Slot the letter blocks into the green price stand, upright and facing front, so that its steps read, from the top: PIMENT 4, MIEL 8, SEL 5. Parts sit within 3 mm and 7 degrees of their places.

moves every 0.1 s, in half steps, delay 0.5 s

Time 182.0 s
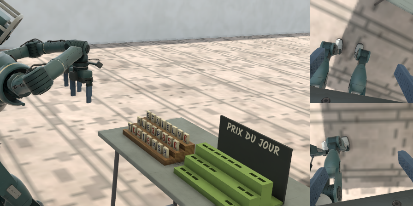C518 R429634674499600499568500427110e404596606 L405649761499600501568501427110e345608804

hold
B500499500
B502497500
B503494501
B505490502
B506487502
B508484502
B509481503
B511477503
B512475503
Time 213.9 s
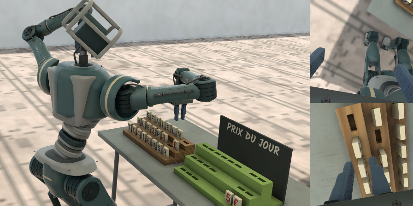C518 R536667717500600498414499448025e556608647 L420605762500600501576501435110e355584769

hold
hold
hold
R502500501500500500475
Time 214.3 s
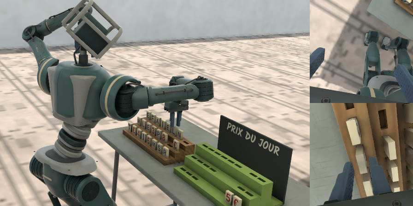C518 R534681723500600499414499448025e556613653 L421605762500600501576501435110e355584770

hold
hold
hold
hold
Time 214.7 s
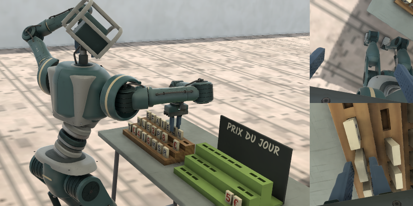C518 R534684723500600499414499448025e556614653 L421605762500600501576501435110e355584770

hold
hold
hold
R500498500
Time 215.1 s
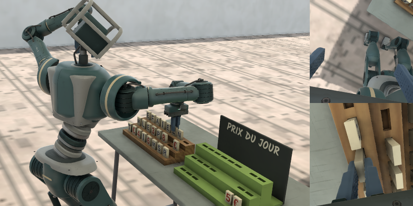C518 R534684723500600499414499448011e556614653 L421605762500600501576501435110e355584770

R500494500
R500480500
R500458500
R500434500
R501416498
R503420482
R508442459
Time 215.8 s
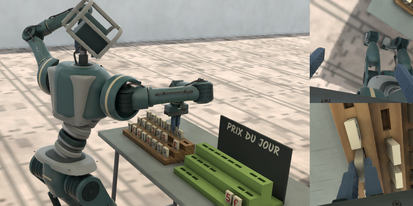C518 R534682723500600499414499448011e556613653 L421605762500600501576501435110e355584770

R515474431
R522502406e506506404
R524520392e501514385
R524526386e493524379
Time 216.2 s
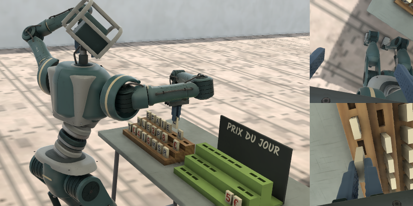C518 R535666722500600499414500448011e555607650 L420605762500600501576501435110e355584770

R523524388500500500500e482528380
R526526387e471528376
R526526387
R526526387
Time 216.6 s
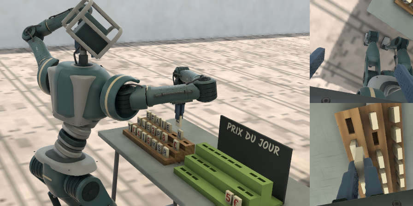C518 R539665704500600499414500448011e556608631 L421605762500600500576500435110e355584770

R526526387
R526528387
R525532389
R525540390
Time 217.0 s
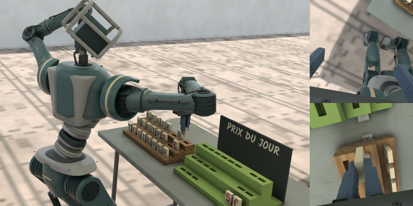C518 R544670680500600500414500448011e550614605 L421604762500600500576500435110e355584770

R521548404
R517556424e439520454
R511552449
R506542475
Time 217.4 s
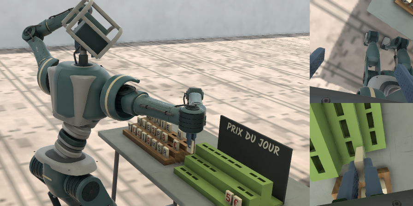C518 R549677657499600500414499448011e535622583 L421605762500600500576500435110e355584770

R500528492
R500512500
hold
hold
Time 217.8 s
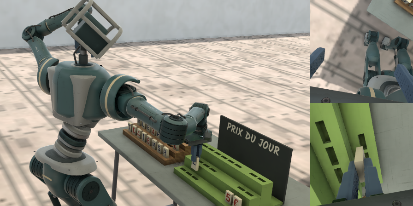C518 R553687641499600501414499448011e522626572 L421604762500600501576501434110e354584770

R500500500
R501502498
R499506498
R499510498
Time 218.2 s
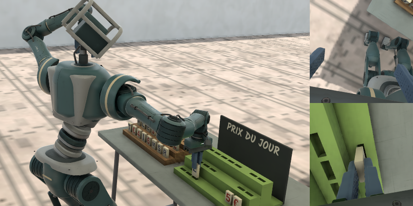C518 R553691640499600500414499448011e522626572 L421605762500600501576501435110e354584770

R499510498
R501510498
R500512500
R500512500
R500512500
R500510500
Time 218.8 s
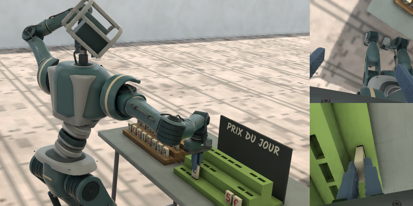C518 R553693640499600500414499448011e522625572 L421605762500600501576501435110e354584770

R500510500
hold
hold
hold
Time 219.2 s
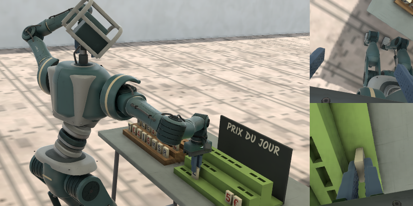C518 R553695640499600500414499448011e522625572 L421605762500600501576501435110e354584770

R500500500500500500514
hold
hold
hold
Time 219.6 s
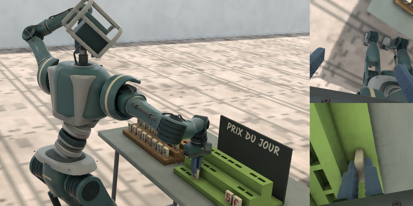C518 R553696640499600500414499448011e523625572 L421605762500600501576501435110e354584770

hold
hold
R500498500
R500494500
R500480500
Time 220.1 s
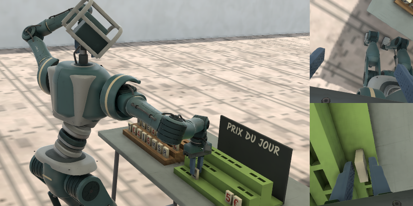C518 R553696640499600500414499448025e523625572 L421605762500600501576501435110e354584770

R499460502
R496440513
R491424535e521504515
R485426564e547498531
R479446590
R473466605
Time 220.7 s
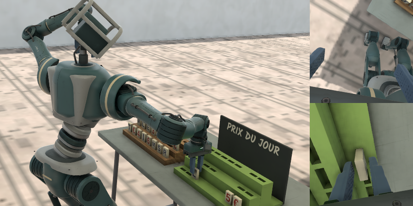C518 R553694640499600500414499448025e522625572 L421605762500600501576501435110e354584770

R470478612
R470482612
R470484612502500501500
R470482612e558460612
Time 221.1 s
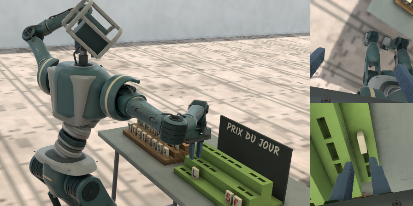C518 R550679649499600500414499448025e530624578 L420605762500600501576501435110e355584769

R470482612e549462621
R473482611e536468622
R469484610e526476623
R471482610e514476619
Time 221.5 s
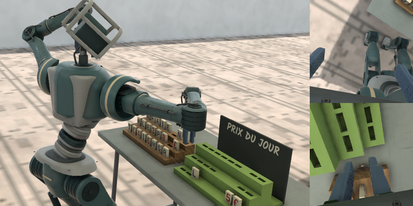C518 R544674671500600499414499448025e548617599 L421605762500600501576501435110e355584769

R470482612e503474620
R473484611e494482615
R471486608
R473504596500500500500
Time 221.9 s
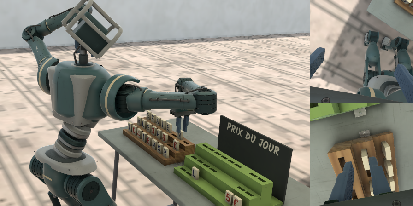C518 R538671694500600499414499448025e556610625 L421605762500600501576501435110e354584770

R479528582
R487554557
R493572531
R497568511
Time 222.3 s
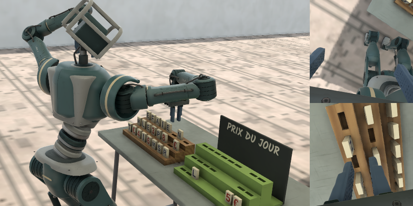C518 R532667718500600499414500448025e555606650 L421605762500600501576501435110e355584769

R499552502
R500530500
hold
R500502500
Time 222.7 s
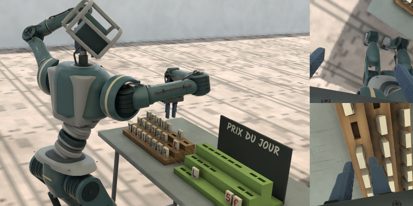C518 R528674733500600499414499449025e552611663 L420605762500600501576501435110e355584769

hold
hold
R500500500500500500475
hold
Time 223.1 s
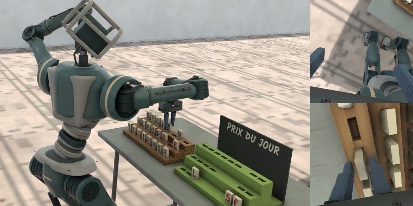C518 R528683734500600499414500449025e552614664 L421605762500600501576501435110e355584769

hold
hold
hold
hold
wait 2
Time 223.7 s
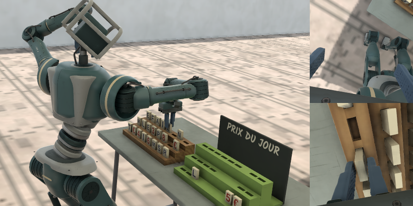C518 R528683734500600499414500449012e552614664 L421605762500600501576501435110e355584769

R500498500
R500494500
R500482500
R501464498
R503448489
R509438471e509466465
R512448445e513468443
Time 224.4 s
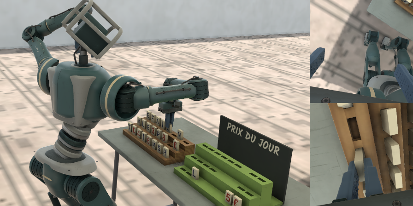C518 R528683734500600499414500449011e552614664 L421605762500600501576501435110e355584769

R519464418
R522484400
R526498395
R524508394
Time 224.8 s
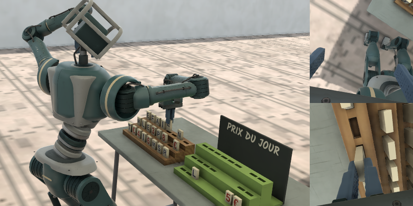C518 R528675732500600500414500449011e553610661 L421605762500600501576501435110e355584770

R524512394
R524514394
R524516392
R524516392499500502500
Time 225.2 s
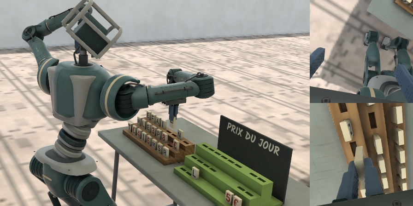C518 R532668715500600500414500448011e557608641 L421605762500600500576501435110e355584770

R524516394
R524516394
R526520395
R525528397
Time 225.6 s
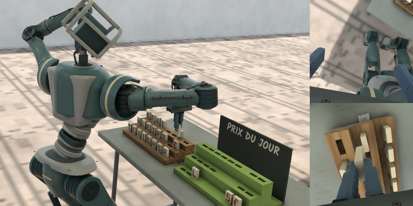C518 R537671693500600500414500448011e554613616 L421605762500600500576500435110e354584770

R522540400498500499500
R519548418e434528436
R514556440e452522458
R509552465
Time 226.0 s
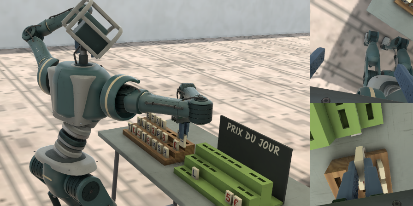C518 R542675671499600500414499448011e543619592 L421605762500600500576500435110e354584770

R503542482
R502526494
hold
R499502502
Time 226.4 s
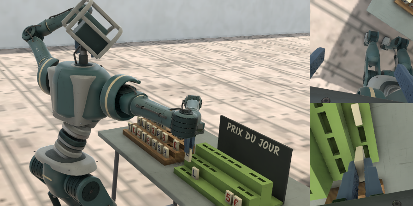C518 R546683652498600500414499448011e530624578 L420605762500600500576500435110e355584770

hold
hold
hold
hold
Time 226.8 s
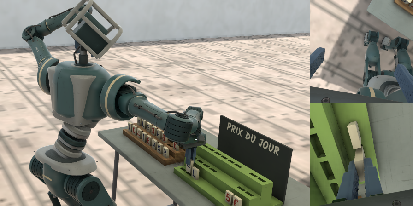C518 R547691649498600500414499448011e528624577 L421605762500600501576501435110e354584770

R501502498
R501506498
R501508498
R500510500
R500510500
R500510500
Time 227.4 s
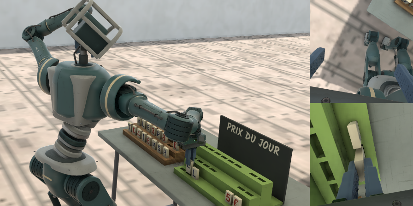C518 R547691649498600500414499448011e528624577 L421605762500600501576501435110e354584770

R500512500
R500512500
R501510498
R501508498
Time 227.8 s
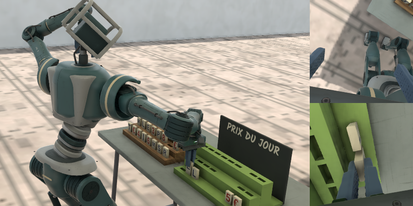C518 R547693649498600500414499448011e529624577 L421605762500600501576501435110e354584770

R501506498
hold
hold
R500502500498500499514
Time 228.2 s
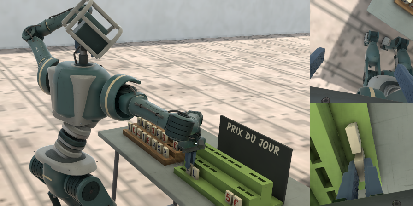C518 R547696649498600500414499448011e529624577 L421605762500600501576501435110e354584770

hold
R500500500
hold
hold
R500496500
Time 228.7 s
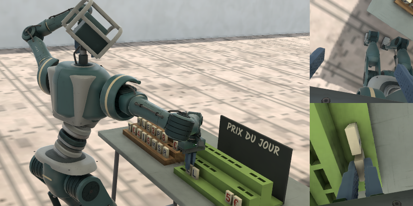C518 R547696649498600501414499449011e529624577 L420605762500600501576501435110e354584770

R500490500
R499472502
R498454506
R490440520
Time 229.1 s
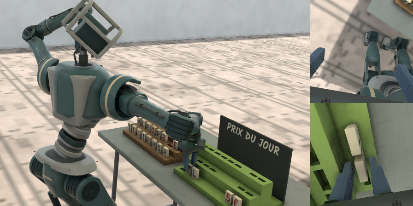C518 R547696649498600500414499449025e530624578 L421605762500600501576501435110e355584770

R478434537
R465442560
R453460578
R446478590
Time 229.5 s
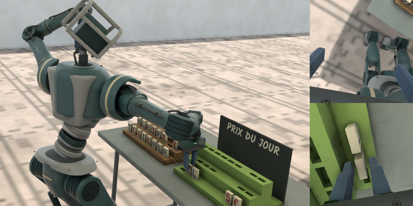C518 R547692649499600500414499448025e529624577 L421605762500600501576501435110e355584770

R442490593
R442498595502500501500e566470612
R442504595e558466620
R444506594e546472631
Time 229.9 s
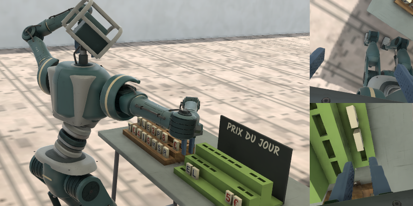C518 R542680658499600499414499448025e537621585 L420605762500600501576501435110e355584770

R446512590
R453530580
R462550564500500500500
R476564539
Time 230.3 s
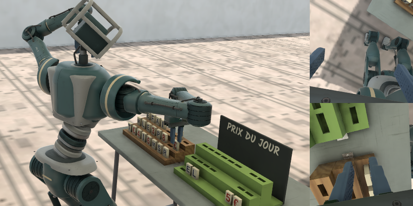C518 R530678677500600499414499448025e552615609 L421605762500600501576501435110e355584769

R488568519
R496554505
R500536500
R501518498
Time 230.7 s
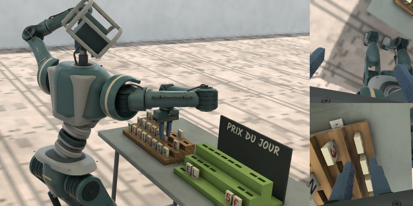C518 R520682694500600499414500449025e557614633 L420605762500600501576501435110e354584770

hold
hold
R502500501500500500475
R503500503
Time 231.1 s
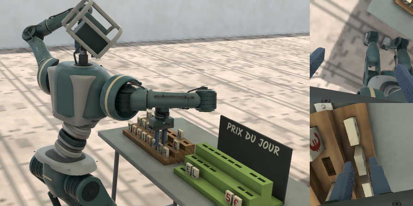C518 R517694698500600499414499449025e557620639 L421605762500600501576501435110e355584770

hold
R500498500
R500496500e501492502
R500488500e498490499
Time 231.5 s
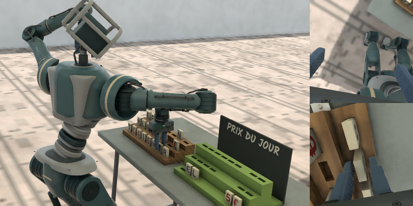C518 R517696698500600499414500449020e557620639 L421605762500600501576501435110e354584770

R500470500e499484498
R500450500e498478491
R502426501e498462487
R504416493
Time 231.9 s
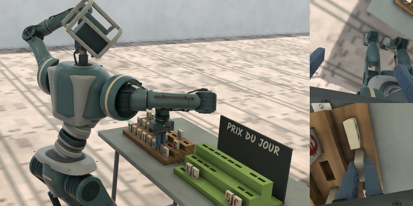C518 R517696699500600499414500449011e557619639 L421604762500600501576501434110e354584770

R513426477
R526452456
R542480431
R554502412500500500500
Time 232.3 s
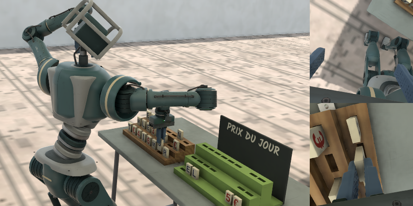C518 R518686698500600499414500449011e557615637 L421605762500600501576501435110e355585769

R559514403
R559520401
R556528404
R553536409
